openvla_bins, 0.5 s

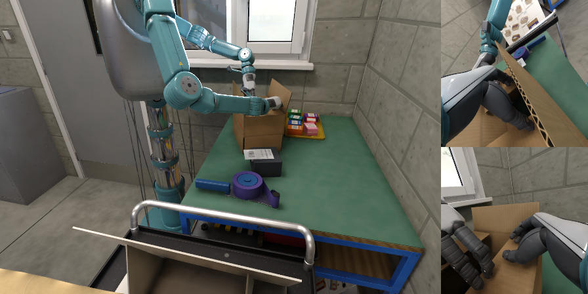R 215 -175 1083, 2 10 99, 95 -30 1, 30, tips 16 24 125, 21 70 125, 4 69 125. L 130 -202 1142, 3 87 49, -14 -48 86, 96, tips 15 9 123, 21 -104 125, 5 -106 125. Base. Camera 1409, -3 -87 -49

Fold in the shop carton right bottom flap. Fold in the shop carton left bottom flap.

129 118 123 128 128 127 85 127 128 128 128 128 128 128 128 128 128 128 128 128 128 128 255 129 128 127 128 128 128 127 127 128 128 128 128
